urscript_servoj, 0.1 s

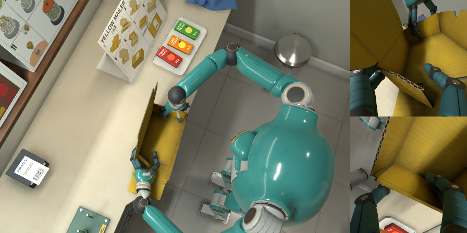R joints 74 42 -62 97 73 -97 28, 454 -119 862, -2 -9 -100, 77 64 -7, 69, tips 0 -38 146, 12 43 148, -12 53 148. L joints 26 35 -18 88 110 -51 -17, 497 98 853, 32 -93 -20, -86 -19 -48, 71, tips 0 42 145, 12 -49 146, -12 -42 146. Torso joints 473. Base. Camera 362 452 2390, 5 -34 -94, -92 -37 9
servoj([1.2931, 0.7261, -1.0850, 1.7000, 1.2763, -1.7006, 0.4868]) # right
rq_move(116) # right
set_thumb([0.000, -0.038, 0.146]) # right
set_index([0.012, 0.043, 0.148]) # right
set_middle([-0.012, 0.053, 0.148]) # right
servoj([0.4515, 0.6031, -0.3134, 1.5325, 1.9276, -0.8976, -0.3025]) # left
rq_move(112) # left
set_thumb([0.000, 0.042, 0.145]) # left
set_index([0.012, -0.049, 0.146]) # left
set_middle([-0.012, -0.042, 0.146]) # left
set_torso([0.473])
set_base([0.000, 0.000, 0.0000])

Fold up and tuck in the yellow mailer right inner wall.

servoj([1.2991, 0.7354, -1.0970, 1.6968, 1.2619, -1.6853, 0.3842]) # right
rq_move(138) # right
set_thumb([0.000, -0.037, 0.145]) # right
set_index([0.012, 0.041, 0.147]) # right
set_middle([-0.012, 0.040, 0.148]) # right
servoj([0.4462, 0.5897, -0.3130, 1.5160, 1.9030, -0.8862, -0.3658]) # left
rq_move(113) # left
set_thumb([0.000, 0.045, 0.145]) # left
set_index([0.012, -0.041, 0.146]) # left
set_middle([-0.012, -0.041, 0.146]) # left
set_torso([0.472])
set_base([0.000, 0.000, -0.0001])
